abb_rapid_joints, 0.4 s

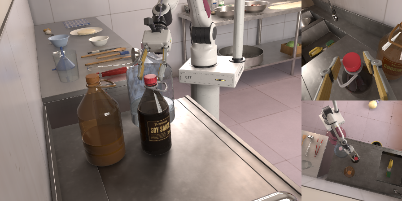R joints 2 24 99 -98 -10 -89, 743 19 296, 82 14 -56, 17 -99 0, 59. Camera 1620 459 674, -80 -41 -44, -42 91 -8
MoveAbsJ [2.3,23.7,99.3,-97.9,-9.9,-88.8], vmax, fine, tool0;
g_MoveTo 59.1;

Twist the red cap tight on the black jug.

MoveAbsJ [2.3,23.7,99.4,-96.5,-9.9,-90.0], vmax, fine, tool0;
g_MoveTo 29.1;
